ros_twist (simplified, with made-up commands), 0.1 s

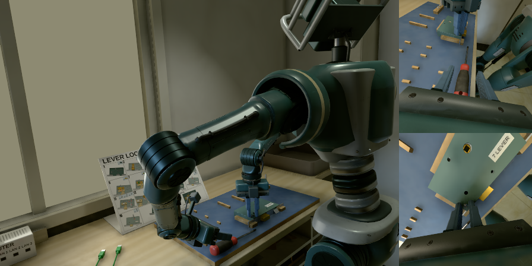R 302 56 56, 0 0 -100, -66 -75 0, 16. L 258 255 77, 0 -87 -49, -100 0 0, 50. Base. Camera -350 806 550, 76 -62 -19, -64 -77 -7

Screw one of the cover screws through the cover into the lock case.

right_twist: {linear: {x: 0.000, y: 0.000, z: 0.000}, angular: {x: 0.00, y: -0.02, z: 2.09}}
right_gripper: {position: 0.016}
left_twist: {linear: {x: 0.000, y: 0.000, z: 0.000}, angular: {x: 0.00, y: 0.00, z: 0.00}}
left_gripper: {position: 0.050}
cmd_vel: {linear: {x: 0.000, y: 0.000}, angular: {z: 0.00}}
